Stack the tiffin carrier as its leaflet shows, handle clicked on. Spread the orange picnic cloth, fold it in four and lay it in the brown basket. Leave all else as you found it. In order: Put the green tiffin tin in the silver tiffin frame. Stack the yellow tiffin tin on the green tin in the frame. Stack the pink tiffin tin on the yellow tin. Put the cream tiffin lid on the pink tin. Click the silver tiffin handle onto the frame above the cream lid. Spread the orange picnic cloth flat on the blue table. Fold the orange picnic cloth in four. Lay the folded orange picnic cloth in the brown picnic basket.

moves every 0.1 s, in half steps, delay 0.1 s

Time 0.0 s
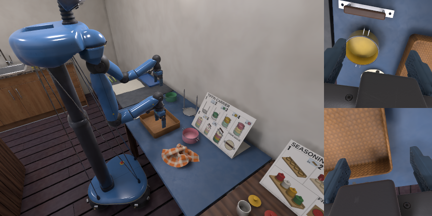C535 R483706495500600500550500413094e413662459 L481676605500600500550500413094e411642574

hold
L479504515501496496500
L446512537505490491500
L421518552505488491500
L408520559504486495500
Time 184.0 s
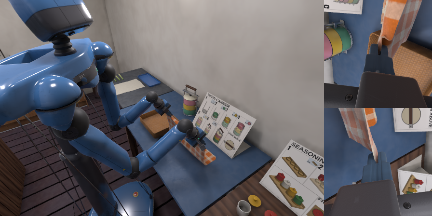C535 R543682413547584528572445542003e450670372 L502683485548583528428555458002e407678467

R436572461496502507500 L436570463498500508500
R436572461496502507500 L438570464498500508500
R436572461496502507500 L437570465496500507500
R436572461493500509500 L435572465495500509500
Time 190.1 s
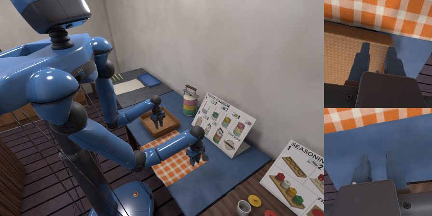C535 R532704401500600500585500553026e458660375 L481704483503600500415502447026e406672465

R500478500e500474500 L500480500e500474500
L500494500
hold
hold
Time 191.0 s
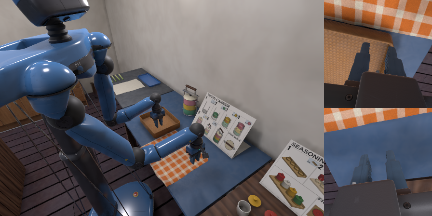C535 R531703402500600500585500553026e457655375 L481703482502600500415502447026e404666465

R465582521501496498500 L490582468499498502500
R472574517 L493574481
R482560512 L497562495500498500500
R490552507 L500554500
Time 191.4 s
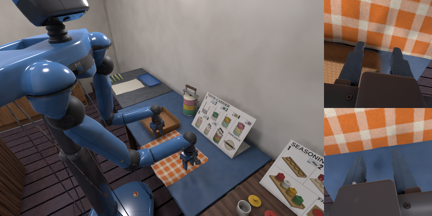C535 R524721407500600500583500555042e451658375 L478720475500600500416500445042e399665465

R497548503 L500548500500500500500
R500538500 L500540500
R500528500 L500530500
R500514500 L498514499
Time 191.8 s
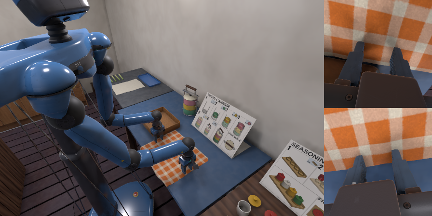C535 R523731408500600500583500555042e451658375 L478731475500600500416500445042e399665465

hold
R498502499 L500502500
hold
hold
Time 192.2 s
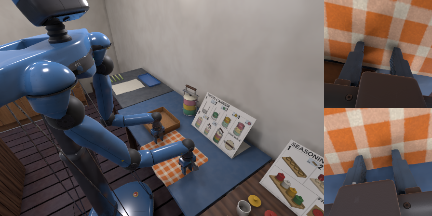C535 R523733408500600500583500555042e451658376 L478733475500600500417500445042e400665465

R501502498500500500490 L499504502500500500490
R501504498500500500490 L499504504500500500490
R501504498499500502490 L498504501500500500490
hold
R501504498500500500490 L499504502500500500490
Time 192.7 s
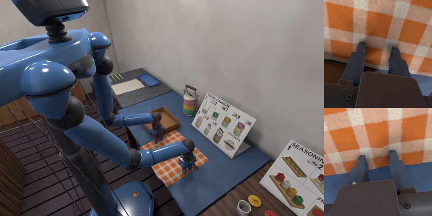C535 R523733407500600500583500555032e452657376 L478733475500600500417500445032e400665465

R501504498500500500490 L501504502500500500490
R500504500500500500490 L499504502500500500490
R500504500500500500490 L500504500500500500490
hold
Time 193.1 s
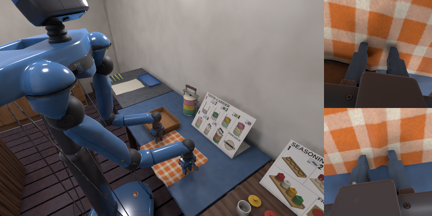C535 R523733408500600500583499555022e452658375 L478733475500600500417500445023e399665465

R499504498499500502490 L501504502500500500490
R499504498499500502490 L499504502500500500490
R500504500500500500494 L500504500500500500493
R500504500500500500494 L500504500500500500493
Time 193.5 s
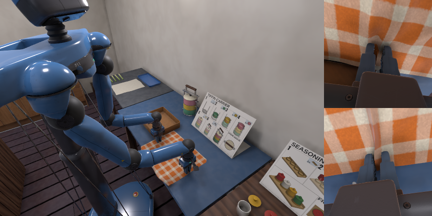C535 R523733408500600500583500555003e452658375 L478733475500600500417500445005e399665465

R498504499500500500495
hold
hold
hold
R498480499 L498480499
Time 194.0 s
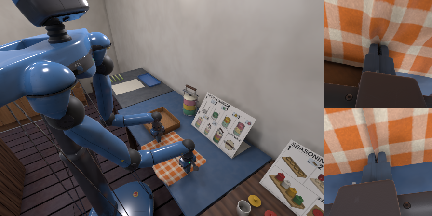C535 R523733408501600501583499555003e451658375 L478733475500600500417500445004e399665465

R498452499 L500452500
R500422500 L500422500500500500495
R500402500498500501500 L500404500
R500396500 L501398498
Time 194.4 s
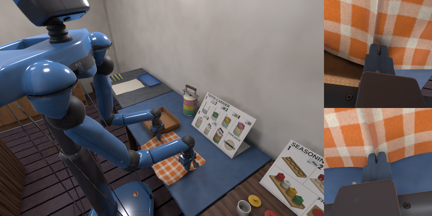C535 R523723408501600501583499555003e450659374 L478723475500600500417500445003e399665465

R504396501499500502500 L504398499500500500500
R516398502502500501500 L520400502503500488500
R530402504502502499500 L540402507505500476500
R544408506503502497500 L556408510506502471500
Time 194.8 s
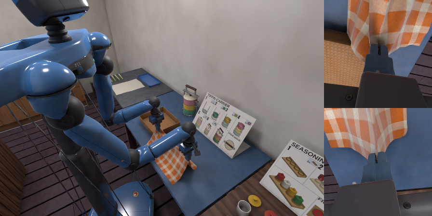C535 R525698408501600501583499555003e455656376 L481698475507600502417507445002e403666466

R556418510504502495500 L567416513507502469500
R570436511505502491500 L579432516507502475500
R582454513505502489500 L589452517508502486500
R592476514507502490500 L595478517507502496500
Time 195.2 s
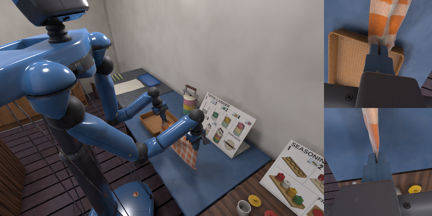C535 R536682409505600503584494554003e464650379 L494682478526597505419524447002e411667467

R596494515508502488500 L599496518505502504500
R596504515508504488500 L599502518506502510500
R594506514508504486500 L593504518506502510500
R584504513508502486500 L582506517505502505500
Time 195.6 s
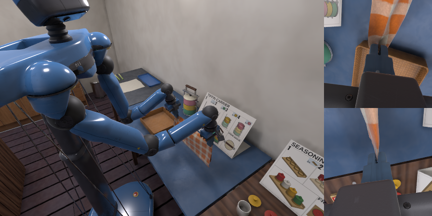C535 R560680413514599509584484551003e479637381 L519680482522597510417524449002e440663469

R570504511507502490500 L571506514504502501500
R552504508505502491500 L553504511505502497500
R534504505504502493500 L537504508
R516502502 L518502503
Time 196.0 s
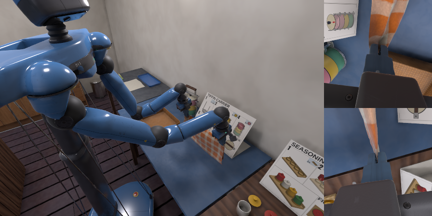C535 R573681414520597512584476549003e485629382 L533681484521597512416524451002e449660470

R504500501 L504500501501500498500
hold
hold
hold
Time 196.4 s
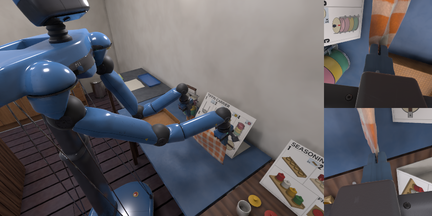C535 R575681415522597513584475549003e487628382 L535682485522597513416526451002e450659470

hold
hold
L498498499
hold
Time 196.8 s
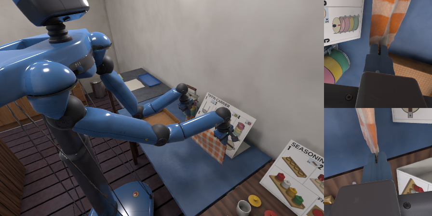C535 R575682415522597513584475549003e487628382 L535682485522597513416525451002e450659470

hold
hold
hold
hold
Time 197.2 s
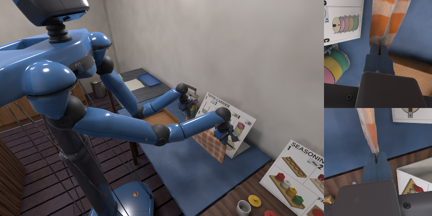C535 R575682415522597513584475549003e487628382 L535681485522597513416525451002e450659470

R486514492501500496500 L486514492502500499500
R470530481502500494500 L469530483504502495500
R452540470504500495500 L452540472504502493500
R441540465504502493500 L440542462504500493500
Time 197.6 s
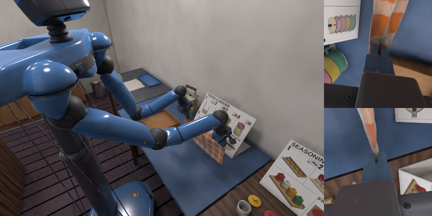C535 R571686412524596514583472549003e479638379 L531686482524596514417528452002e441663468

R434542460504502493500 L434540460504500495500
R433540458504500495500 L432536460504500495500
R434540460504500495500 L434540460504500495500
R438544464504500495500 L438544464504500495500
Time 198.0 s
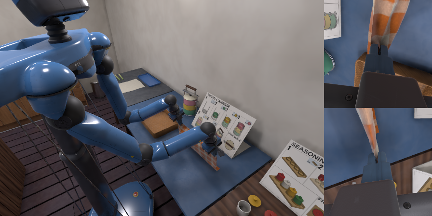C535 R558694405529594516582467547003e466650373 L518694475528594517418533453002e426666467

R441550465504500495500 L441550467502500494500
R443556465504500495500 L443554465502500492500
R445558468504500495500 L443556465504500493500
R445558466504500493500 L445558468504502493500
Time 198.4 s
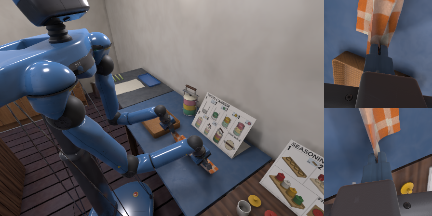C535 R543707396533592519580462546003e444662366 L503707466533592520420539454002e404666469

R445556466505500491500 L445556468504502493500
R443554467505500491500 L443554467505500491500
R443554465505500489500 L441554465505500489500
R443552465505500489500 L443552465505500491500
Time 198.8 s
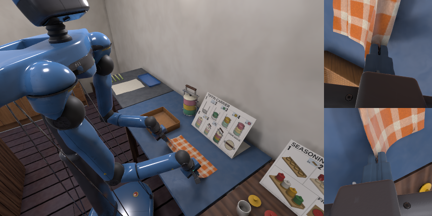C535 R532718390538590522578456545003e431665362 L491718460538590523422544455002e394664475

R447548468504500493500 L447548468504500493500
R452542472504500495500 L454542472
R465530478 L464530479
R477520485 L475518485
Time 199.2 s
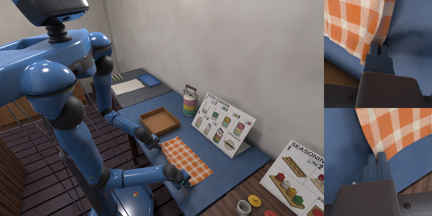C535 R519729382544586525575450543003e414667359 L479729452543586526425550457002e392662486

R488510492 L488510492500500500500
hold
hold
hold
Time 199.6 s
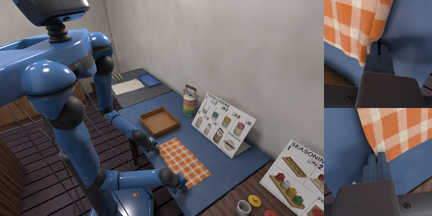C535 R517731381544586525575450543003e413667359 L476731451543586525425550457002e392661487

hold
R500500500500500500524 L500500500500500500524
hold
hold
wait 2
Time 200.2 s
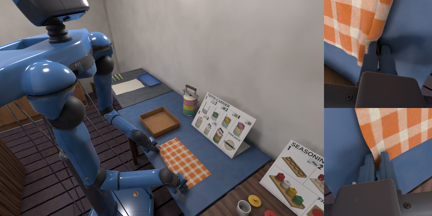C535 R517731381544586525575449543024e413667359 L476731451544586526425551457020e392661487

hold
R496500499 L494500498
R488482492 L486482492
R480460488 L480460488
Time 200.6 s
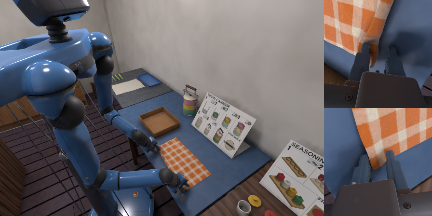C535 R516729380544586525575450543027e411667359 L475729450543586526425550457026e392661488

R483440493 L488438492
R489434503499504502500 L502428499499502502500
R493442519501522511500 L528432504501516511500
R488456534505542520500 L552442507500530521500
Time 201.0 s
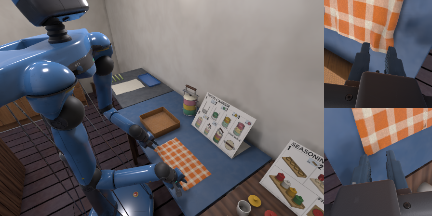C535 R513716381543588522579452537027e409666358 L476715449542588523421548461026e391661488

R485466546505556526500 L574446509500538529500
R480472555504564528500 L588448511501544532500
R477474558506568531500 L596458513499550531500
R475472559506568531500 L600470514496552528500
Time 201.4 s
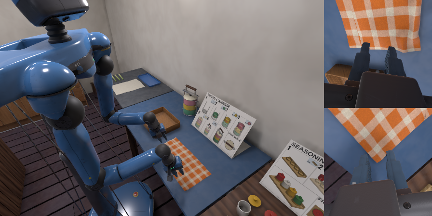C535 R509710391533594510594467500027e414667359 L492705451528595513406530486026e399665474

R475472559506566531500 L604484515491552524500
R475472559506566531500 L604494515488552521500
R478474556504560528500 L606500516486552521500
R480478548504550524500 L604502515488552520500
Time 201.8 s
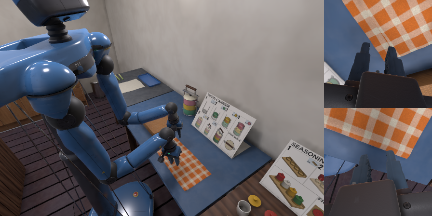C535 R503703405512599502584491447027e429665367 L518702454510599495405511528026e436664465

R484484535505538518500 L600502514488550520500
R489488524504526514500 L596502513489546518500
R494492513502514507500 L582500513489540516500
L568500511490534512500
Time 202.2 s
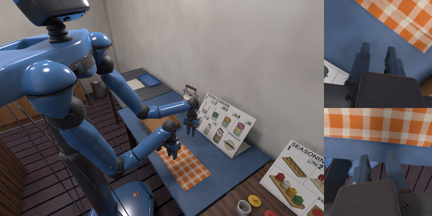C535 R501700411503600502572500430027e433664370 L537702457493599487417502556026e458656466

L550500508493526509500
L534500505496518505500
L516500502
L504498501500502500500
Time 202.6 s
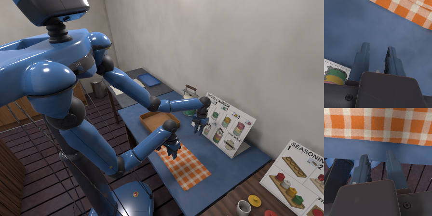C535 R501700411503600503571500430027e434664370 L547703458484597484429500570026e476643467

hold
hold
B500501499
B498506492
B494515480
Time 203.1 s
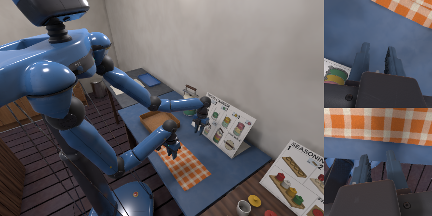C535 R501700411503600503571500430027e433664371 L548702458484597484429500571026e477642468

B491526467
B489534457
B487539451
B487540449
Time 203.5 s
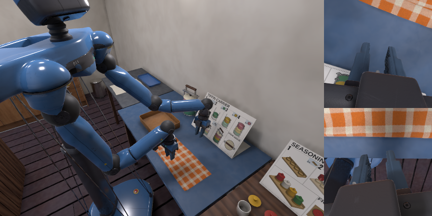C535 R497700411503600503564500423027e426664377 L548702454482597486436499577026e478642470

B488537451
L503502497 B490531459
B493523470
B496512483
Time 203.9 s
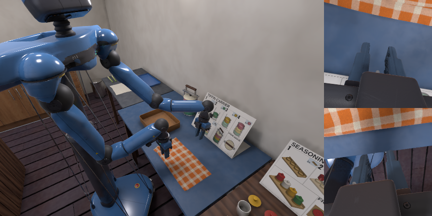C535 R490700414503600502553500415027e416664390 L547702449481597488448500585026e481642474

hold
hold
hold
R500500500
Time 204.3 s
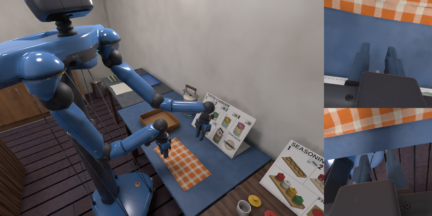C535 R490700414503600502550500413027e414664392 L547703447480597489450500587026e481642474

hold
hold
hold
hold
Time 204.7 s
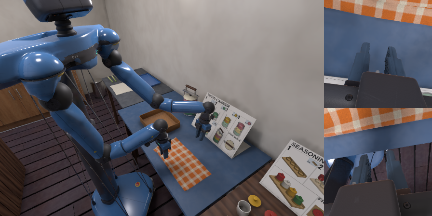C535 R490700414503600502550500413027e414664392 L547703447480597489450500587026e481642474

hold
L477520487504500495512
L453542474508500488500
L437556467509500484500
